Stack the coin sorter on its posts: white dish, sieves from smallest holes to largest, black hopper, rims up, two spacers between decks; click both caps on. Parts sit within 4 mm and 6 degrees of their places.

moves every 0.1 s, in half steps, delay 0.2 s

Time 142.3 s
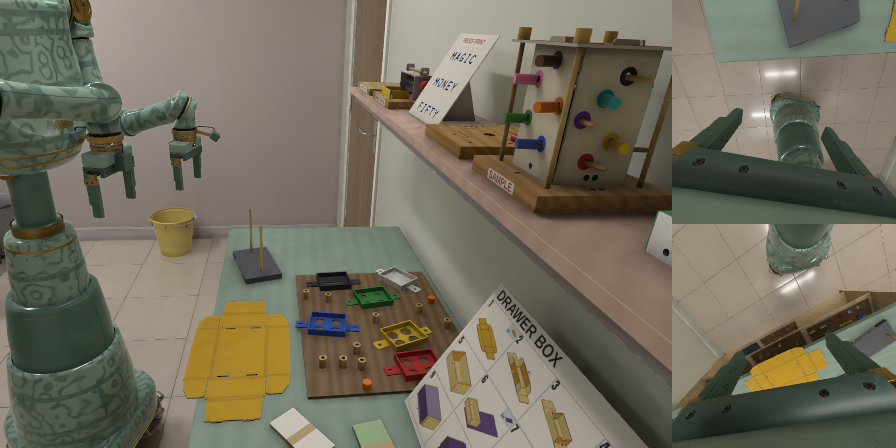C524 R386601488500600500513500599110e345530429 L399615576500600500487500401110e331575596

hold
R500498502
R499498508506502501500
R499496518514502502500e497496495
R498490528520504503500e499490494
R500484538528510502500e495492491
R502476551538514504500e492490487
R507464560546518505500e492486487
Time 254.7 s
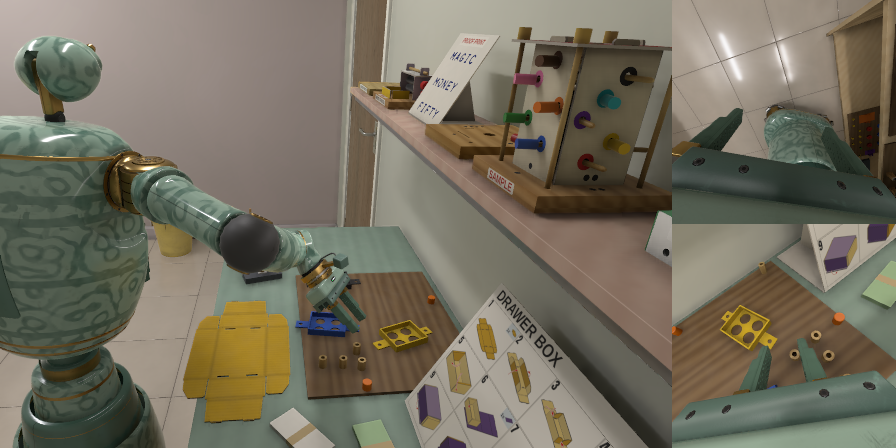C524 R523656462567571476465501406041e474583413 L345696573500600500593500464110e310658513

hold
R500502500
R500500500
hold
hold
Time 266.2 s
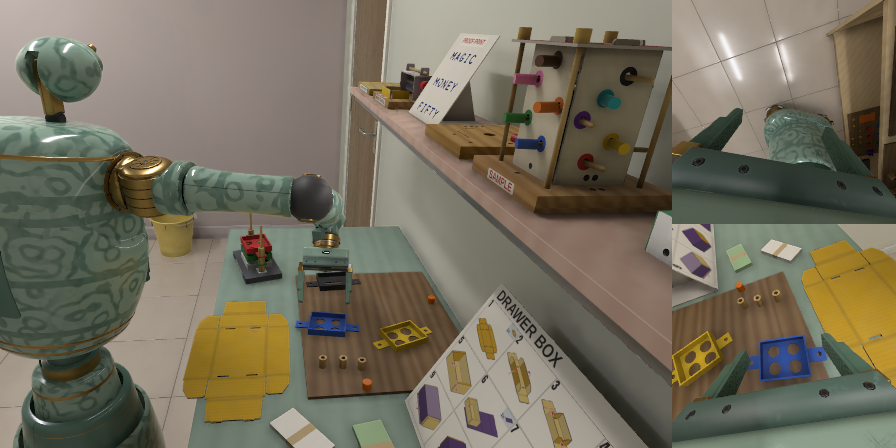C524 R503656484500570429400500500100e494581460 L345696574500600500593500464110e311658512

R504516499
R500506500
hold
hold
R498512500500500500497
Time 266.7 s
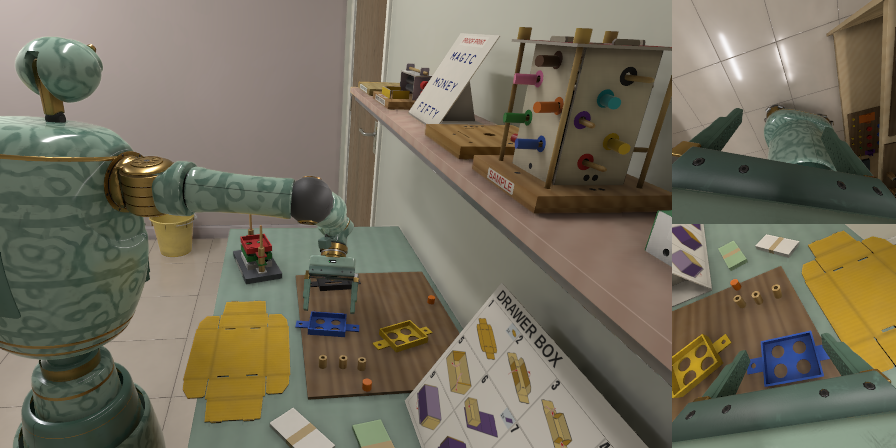C524 R505660483497570429400500504100e494582461 L345696574500600500593500464110e311658512

R498524498500502500496
R498532498
R498536500502500500497
R498532500
R500522500502500498497
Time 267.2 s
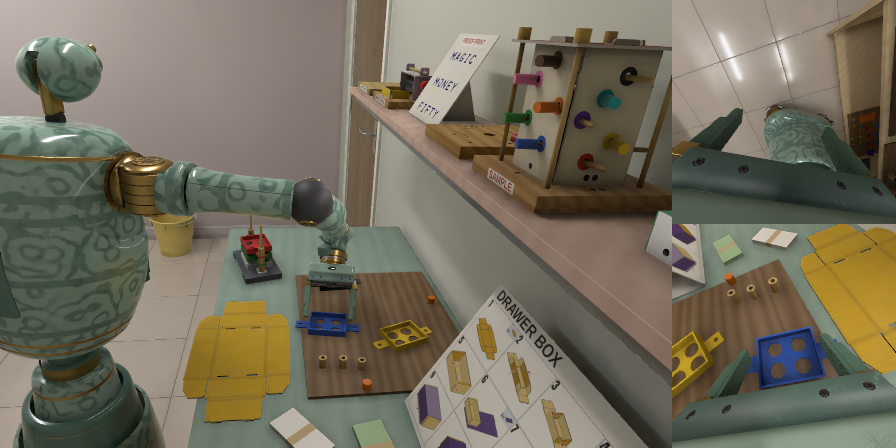C524 R505666482496570429400500505093e494584464 L345696574500600500593500464110e311658512

R500510500
R500504500500500500497
hold
hold
hold
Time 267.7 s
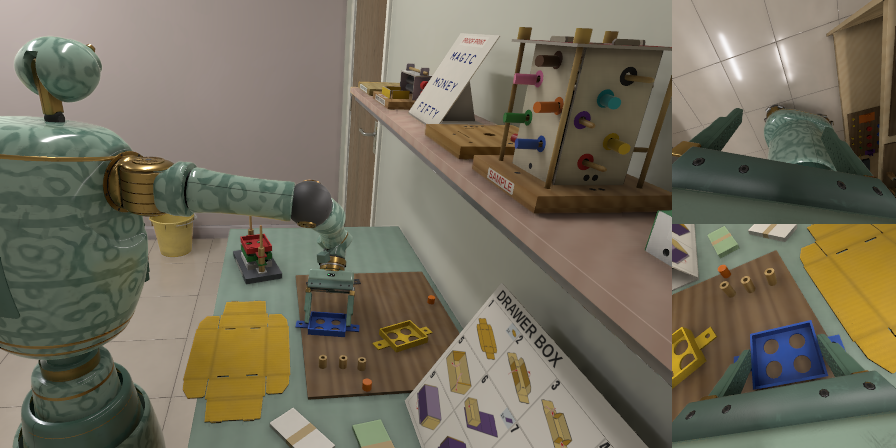C524 R505670482496570429400500505089e494586466 L345696574500600500593500464110e311658512

hold
R500504500502500500496
R500504500502500500509
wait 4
R500496500
R500486500
R500464500
R497448504500496500500
R494448511498490500500
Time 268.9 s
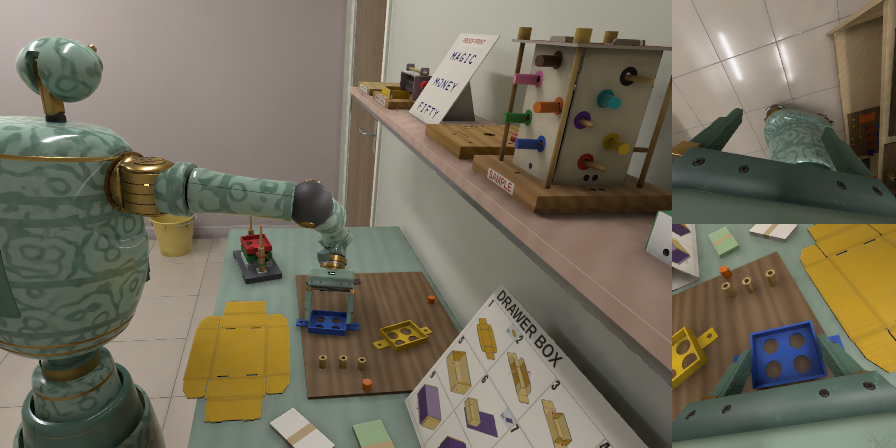C524 R505667483496571429400500505088e494585465 L345696574500600500593500464110e311658512

R489454520498486500500
R483464532498480500500
R480470539500474500500
R477470545500468500500
R476468549500466500500
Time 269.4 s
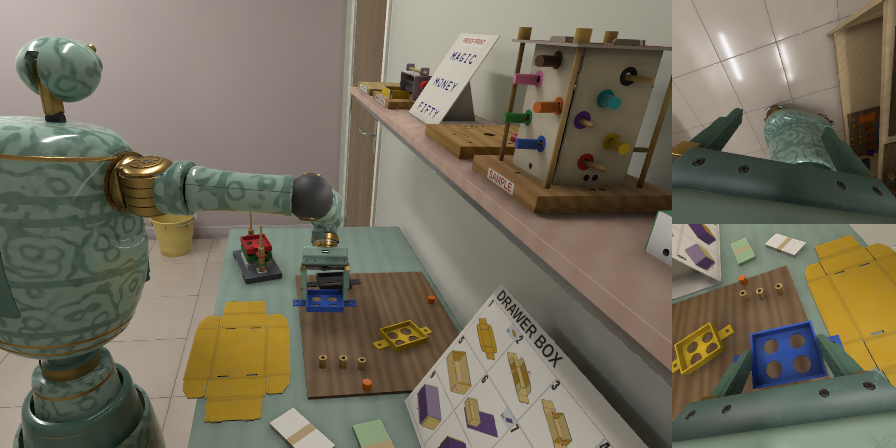C524 R503656487505571429400500494088e494581463 L345696574500600500593500464110e311658512

R476468549500466500500
R474470549500466500500
R474470551500466500500
R474468551500466500500
R474468551500466500500
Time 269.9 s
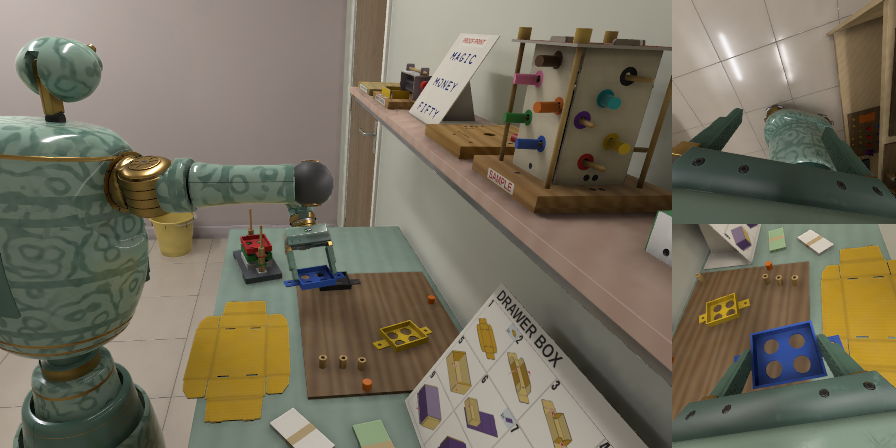C524 R496648500527571435407501463088e494577472 L345696574500600500593500464110e311658512

R474468551500466500500
R476468551500466500500
R476470551500466500500
R474470551500466500500
R474468551500464500500
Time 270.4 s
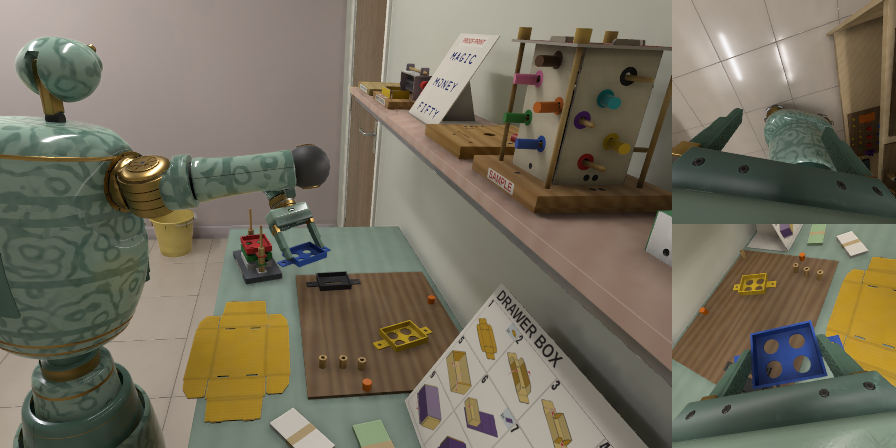C524 R489638516549571449427501432088e492572483 L345696574500600500593500464110e311658512

R472468548500464500500e485474534
R472470548500466500500
R468474548500466500500
R467478545500466500500e483480532
R463480543500466500500
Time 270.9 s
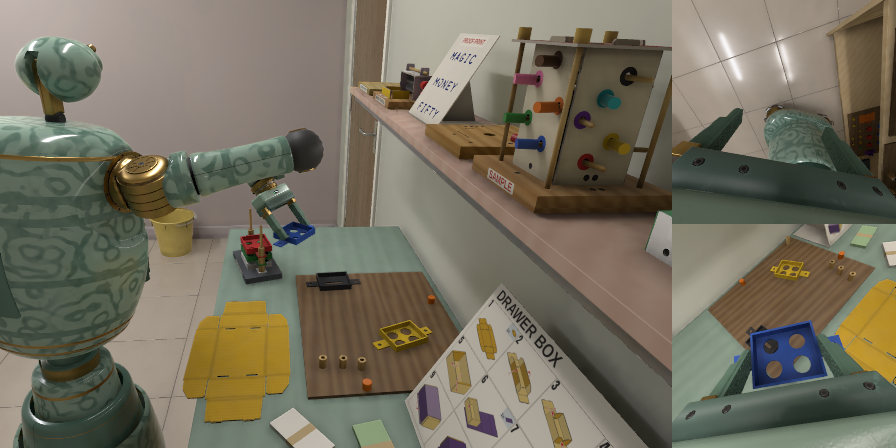C524 R481630530563571467454500411088e488566493 L345696574500600500593500464110e311658512

R459482540500466500500
R456484538502466500500
R452488535502464500500
R448492532500464500500e481494529
R446496532500466500500e479490531
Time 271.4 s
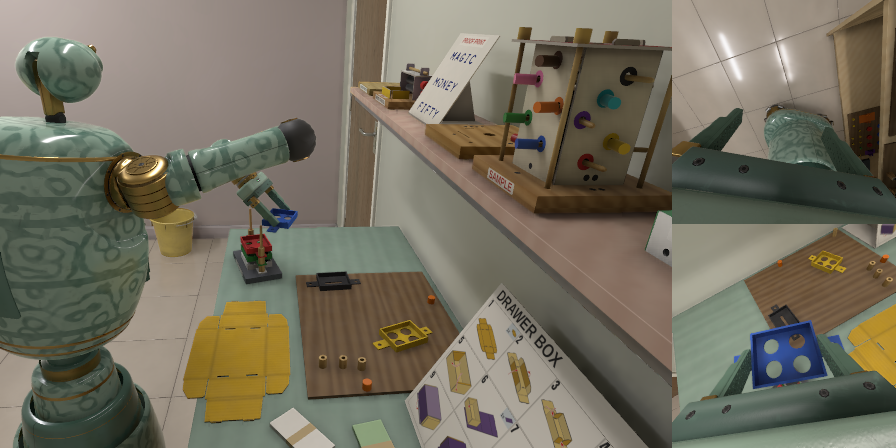C524 R470625542570571490485501401088e483562501 L345696574500600500593500464110e311658512

R445498530500466500500e479498531
R441498527500466500500e481510531
R441500527500466502500e481512529
R445502526500468502500e484514526
R452506521502472500500e486522524
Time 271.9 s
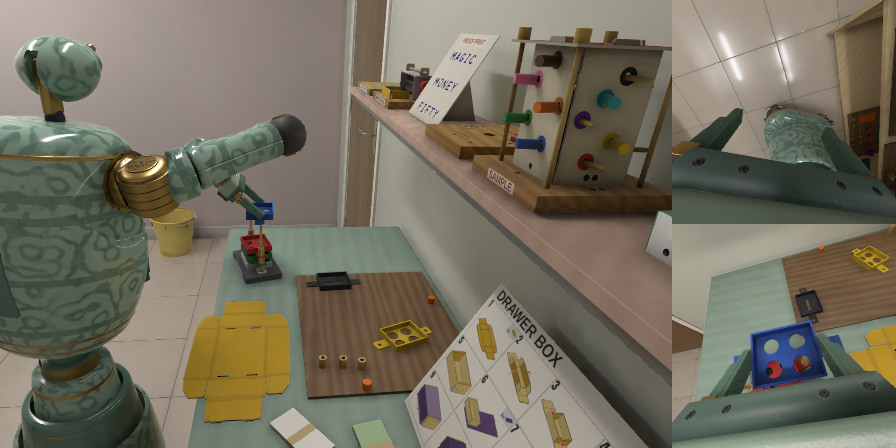C524 R454624550570570513519500402088e477562510 L345696574500600500593500464110e311658512

R461512516502476500500e489526520
R476516512500484500500
R487518506500492500500
R494512501
R500506500
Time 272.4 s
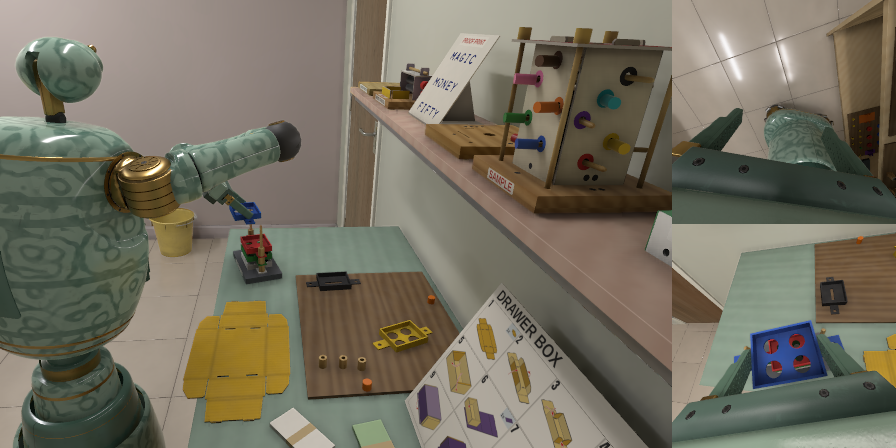C524 R444627555565571528539500408088e474567516 L345696574500600500593500464110e311658512

hold
R500500498
hold
hold
R514496504
R525496510
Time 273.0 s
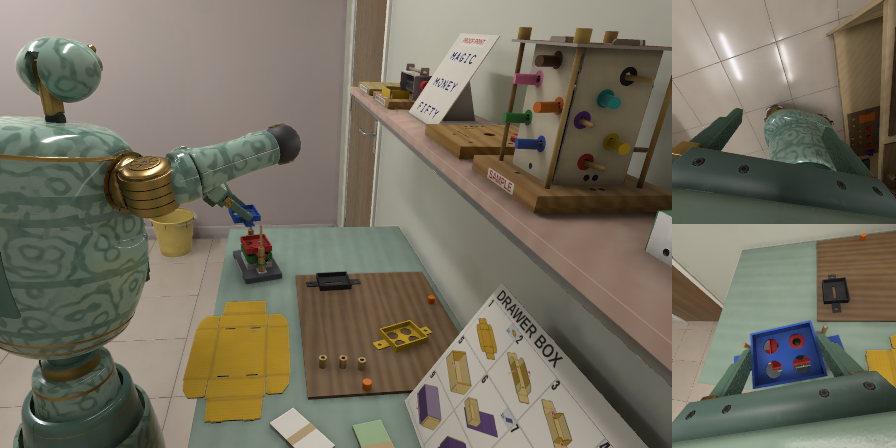C524 R443629555565571529540501408088e474568517 L345696574500600500593500464110e311658512

R531500511500500498500
R531502511
R519504509
R508508503
R502510500
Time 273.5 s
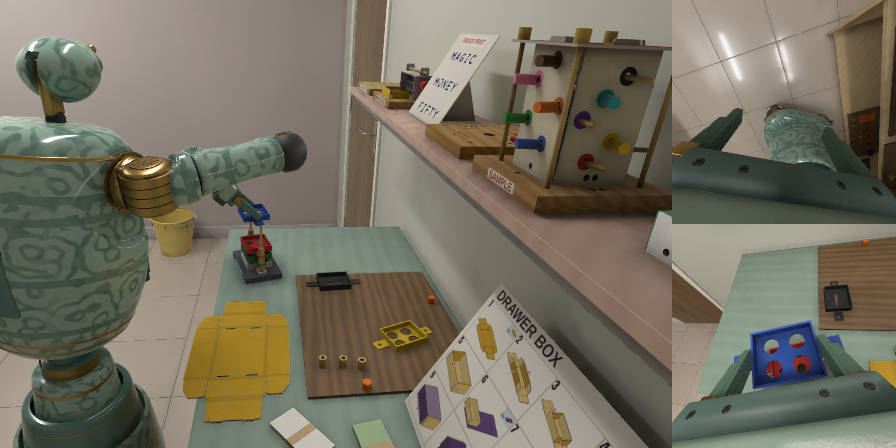C524 R450629558565570528540500408088e478572513 L345696574500600500593500464110e311658512

R500512500
hold
R498502500
hold
hold
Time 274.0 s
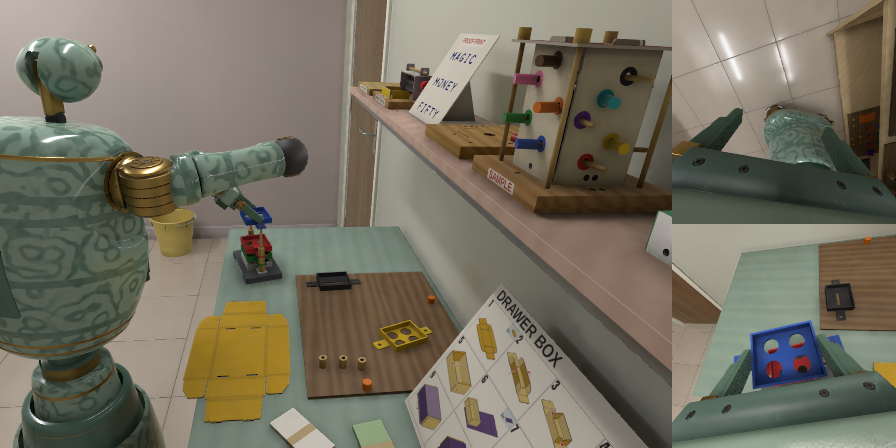C524 R451632559565570529540500408088e478575512 L345696574500600500593500464110e311658512

R500510498
R500524498
R500538498
R500548500e500546500
R500550500
R500544500
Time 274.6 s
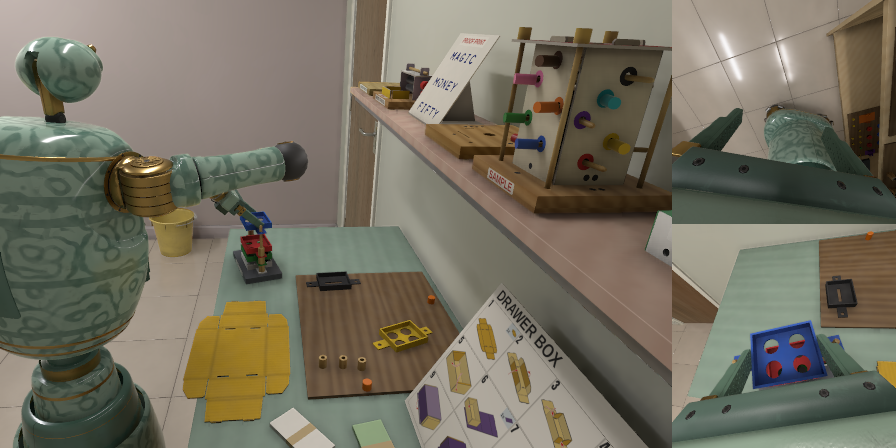C524 R451637558565570529540500408088e478578513 L345696574500600500593500464110e311658512

R498532498
R498520498500500500510
R500508500500500500508
hold
hold
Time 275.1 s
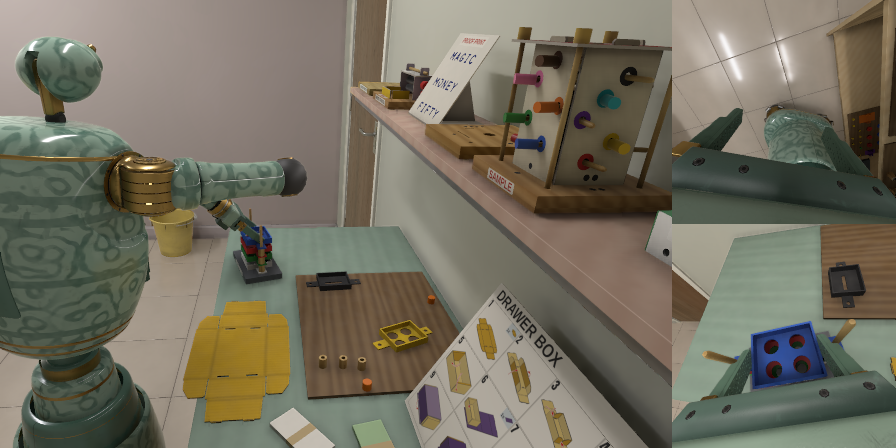C524 R451647558565570529540500408097e478588513 L345696574500600500593500464110e311658512

hold
hold
R491488494
R480474489
R470456485500502500500
R465446478500504500500
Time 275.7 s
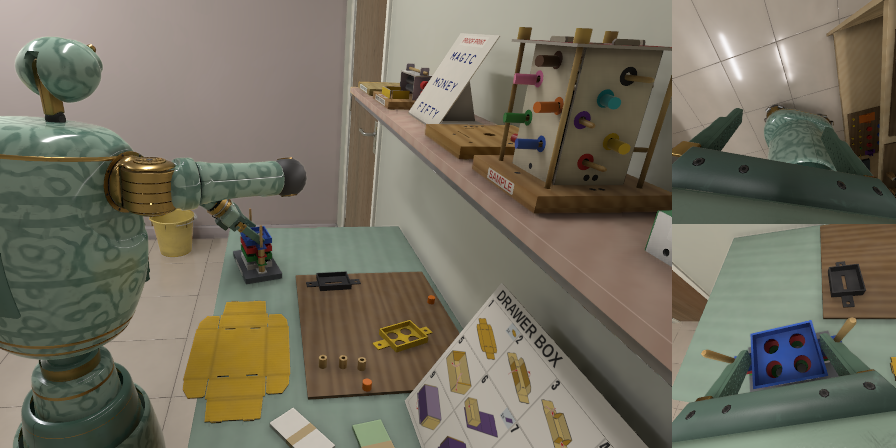C524 R450647558565570528540500408096e477587513 L345696574500600500593500464110e311658512

R478446472500510500500
R497452465498518500493
R515452458498526500500
R528452452500530500490
R541456444500534502500e520446461
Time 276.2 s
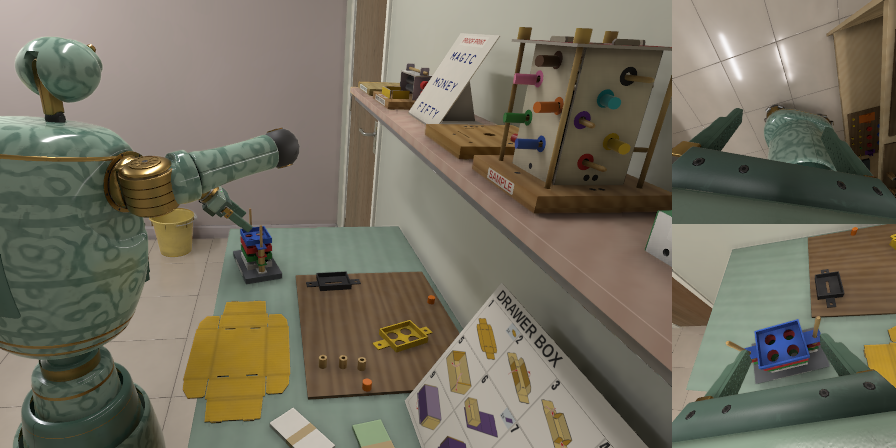C524 R444634552567570524533500406090e472569518 L345696574500600500593500464110e311658512

R554466438500534500490e531462446
R569484436498530500500
R577502437498524500492
R582524444500518500500
R583540448500512500493
